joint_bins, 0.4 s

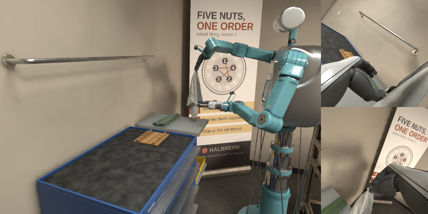R joints 105 -14 -91 53 53 -116 136, 564 -5 1337, 44 -7 -89, 22 -96 18, 0, tips 14 44 125, 22 50 126, 7 52 127. L joints 14 22 -55 108 119 62 -10, 489 83 1125, 84 -54 -5, -54 -84 -1, 50, tips 15 -14 124, 21 -79 126, 4 -79 125. Torso joints 491. Base. Camera 181 1424 1439, 40 -88 -24, -91 -42 -1

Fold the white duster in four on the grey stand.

131 111 118 94 137 127 130 0 128 128 128 128 128 128 128 128 128 127 111 127 119 116 142 127 133 128 128 128 128 128 128 128 128 128 128 128 128 128
